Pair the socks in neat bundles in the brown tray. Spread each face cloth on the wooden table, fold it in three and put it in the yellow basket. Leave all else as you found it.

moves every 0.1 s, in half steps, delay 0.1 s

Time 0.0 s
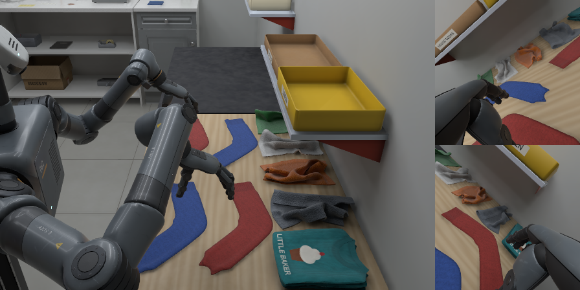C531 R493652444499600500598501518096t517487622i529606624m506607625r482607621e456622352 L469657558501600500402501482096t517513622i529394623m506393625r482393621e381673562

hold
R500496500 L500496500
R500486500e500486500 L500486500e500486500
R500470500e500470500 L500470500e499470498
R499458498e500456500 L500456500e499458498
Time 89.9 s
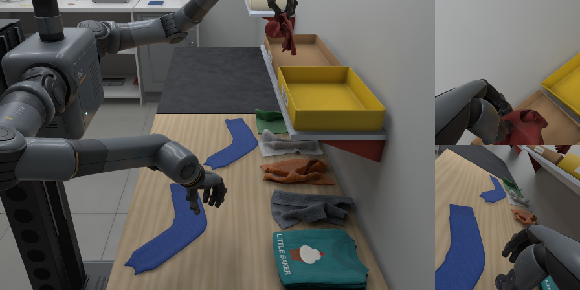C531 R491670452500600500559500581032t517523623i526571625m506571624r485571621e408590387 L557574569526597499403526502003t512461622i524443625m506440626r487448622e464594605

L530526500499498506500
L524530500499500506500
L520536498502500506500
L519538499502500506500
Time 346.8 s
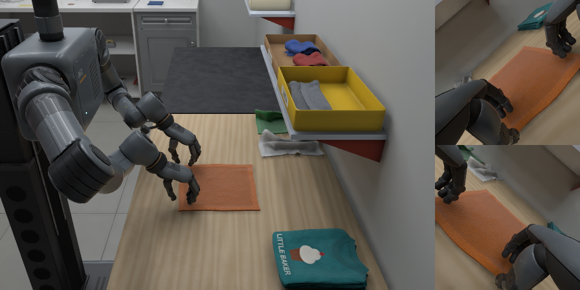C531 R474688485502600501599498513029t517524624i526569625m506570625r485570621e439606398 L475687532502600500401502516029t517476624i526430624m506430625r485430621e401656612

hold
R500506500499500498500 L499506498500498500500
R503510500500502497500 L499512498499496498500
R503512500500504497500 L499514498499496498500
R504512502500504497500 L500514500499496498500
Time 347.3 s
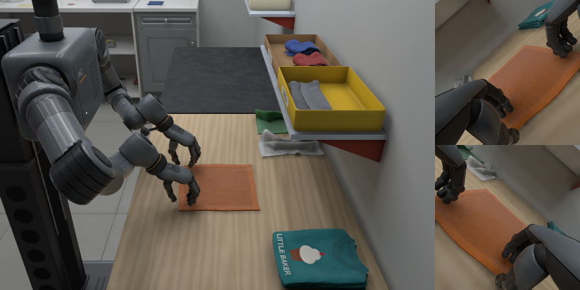C531 R475690485503600500599497511029t517524624i526569625m506570625r485570621e439607398 L475689532503600500401503514029t517476624i526430624m506430625r485430621e400657611

R504514502 L502514499499496498500
R504512499500502497500 L500514500
R502508499 L500508500500498497500
hold
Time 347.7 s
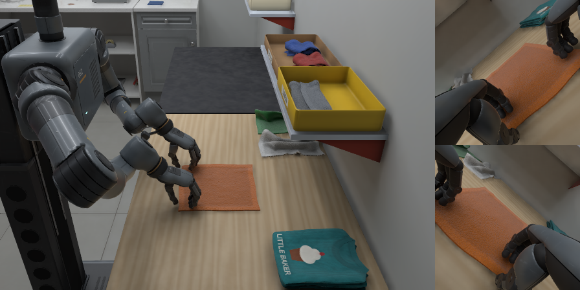C531 R475692485505600501599495510029t517524624i526569625m506570625r485570621e439609399 L475691532504600499401504512029t517476624i526430624m506430625r485430621e399657611

L499500498500500500500
hold
hold
R501502502 L500502500
R500504500 L500504500
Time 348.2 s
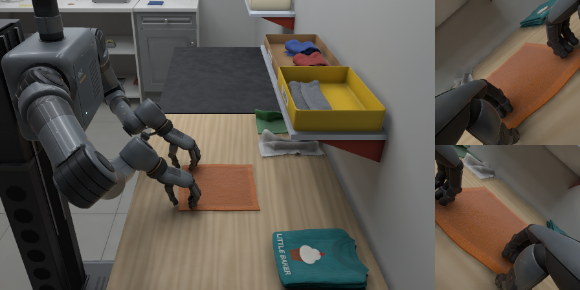C531 R475693485505600501599495510029t517524624i526569625m506570625r485570621e439610399 L475692532504600499401504512029t517476624i526430624m506430625r485430621e399657610

R500506500 L500508500
R500506500 L500508500
R500506500 L500506500
R500506500 L500506500
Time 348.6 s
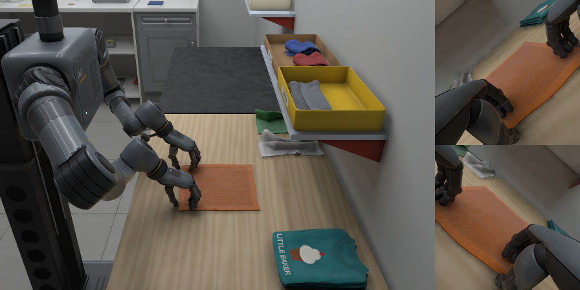C531 R475694485505600501599495509029t517524624i526569625m506570625r485570621e439611400 L475693532504600499401504512029t517476624i526430624m506431624r485430621e399657610

R500506500 L500506500
R500508500 L500506500
hold
Rt500501500r500497500 L500508500t500499500i500501501m500501501r500502500
R503506500t501506499i500497500m500499500r501494500 L503508500t500496499i500501500m500501500r500505500
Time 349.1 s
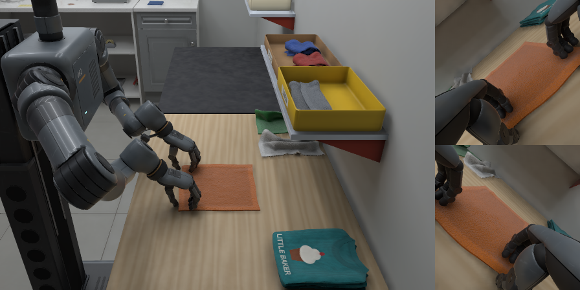C531 R475694485505600501599495510029t517524624i526569625m506570625r485570621e439611400 L475693532505600499401505512029t517476624i526430624m506431624r485430621e399657610

R504506499t501512497i500494498m500497499 L503506500t501489497i500504499m500503499
R507504500t502523493i499488497m500494498 L504506499t502478494i499510497m500506498r500504500
R506504501t504531487i499482494m500490497r500498500 L504506499t502478493i499511497m500506498
R503504500t504527487i499484494m500491497 L503504500t503474489i499515495m500508497
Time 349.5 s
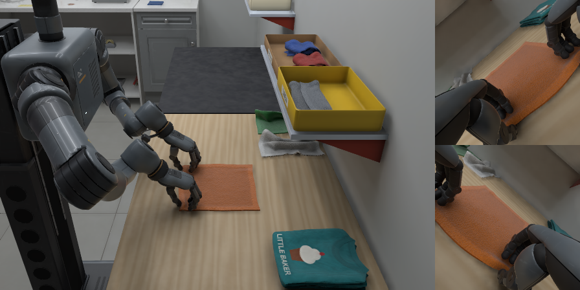C531 R476695485505600501599495509007t518540620i525561623m506565623r486564621e440611400 L476694532505600499401505512009t518461620i525437623m506435623r486435621e399658610

R503504500t503520491i499486495m500492498r500497500 L503504500t503479490i499514495m500508498r500502500
Rt503519491 L503504500i499514495r500503500
R504504499t503520490i499484494m500494498r500497500 L506506501t503483491i499515495m500507499r500503500
R507506500t503521490i499482494m500493498r500497500 L507506500t504482490i499517494m500508498r500503500
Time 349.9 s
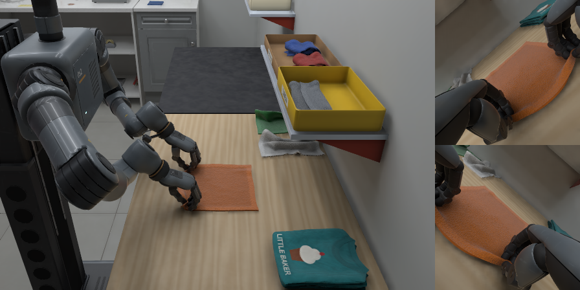C531 R477695485505600501599495510000t518545618i525561623m506561622r486561621e440611400 L476694532505600499401505512000t517452618i525439623m506439622r486438621e400658610

R507506500r500497500 L507506500t504481490r500503500
R507506500498502501500t503521489m500492498r500497500 Lt504480490i499517494m500508498r500503500
Rt503523488i498481493m500491497r500497500 L507506500i499518493m500508497
R506506498i498480492 Lt504479489m500509497r500502500
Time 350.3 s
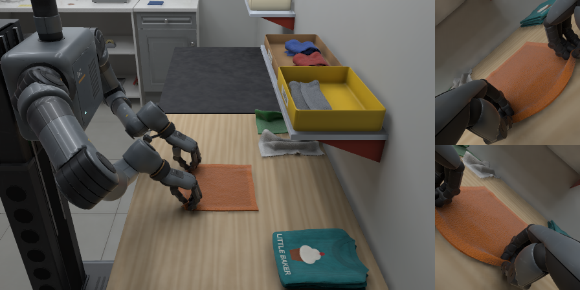C531 R478695486505600500599495509000t518545619i525560624m506559623r486558621e441611401 L477694532505600499401505512000t517452618i525440623m506441623r486442621e400658609

R509506499t504524487r500498500 L507508500t504478488i498519492r500502500
Rt504525487m500491497 L507508500m500510496
R506506498r500499500 L508506501r500502500
R506506498r500499500 L506506501
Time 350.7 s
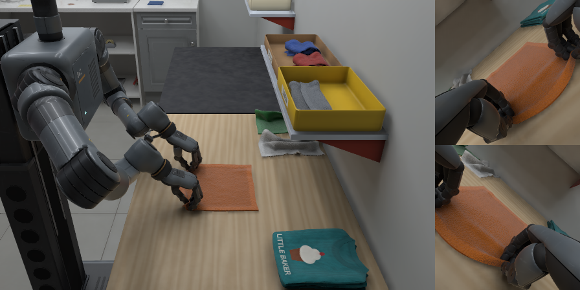C531 R478694486505600500599495509000t518545620i525560624m506559624r487556621e441611401 L478694532505600499401505512000t517452619i525442623m506441623r487444621e401658609

Rt504525486i498479491m500490496r500499500
Rr500499500
hold
Rt504526486r500499500
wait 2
R503500498499500506500 L504500502501500504500
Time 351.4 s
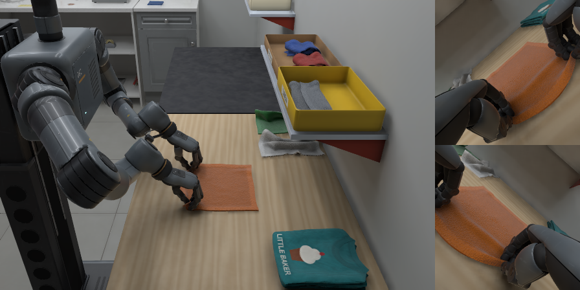C531 R479694486505600500599495509000t518545620i525560624m506559624r487554621e441611401 L478693532505600499401505512000t517452619i525442623m506441623r487445621e401658609

R506492498500500510500 L506492501500500510500
R509484499499500513500i498478491 L508484501501500514500t505478488i499518492
R507474500500500517500m500489495 L511474502502500516500m500511496
R507472500500498520500 L511472502501500519500r500501500
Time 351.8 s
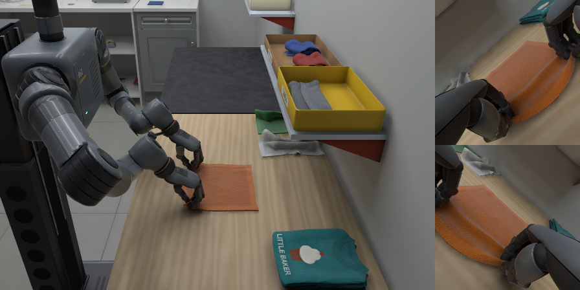C531 R480692485498600500600502509000t518545620i525560625m506559624r487554621e442607400 L479691532497600500401497512000t517448617i524445622m506441624r487445621e405659608

R510474500500498520500t504527485i498478490r500499500 L511474502500500520500m500511496
R514478499499500523500 L516476501500500520500i499516493m500511495
R520480500499500523500 L521480502501500522500t505481489r500501500
R526482498499500523500m500489495 L528482502502500523500
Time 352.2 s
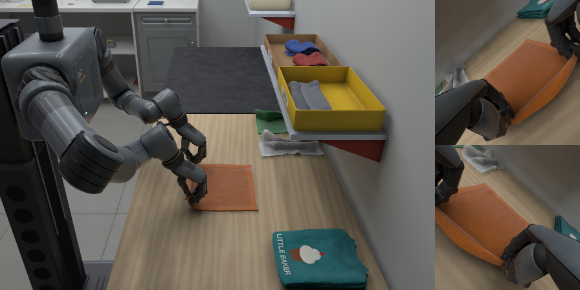C531 R482687485482598500598518509000t517545621i525559625m506558624r487553621e444600401 L481686532482598500402483512000t516448617i524445623m506442624r487446621e414659604

R529482499500500524500e523464515 L531484502500500524500m500511495
R532486499500500524500 L534486503500500524500
R532492499500500524500 L536490501500500524500
R532498499500500524500 L536498501502500523500i499517492
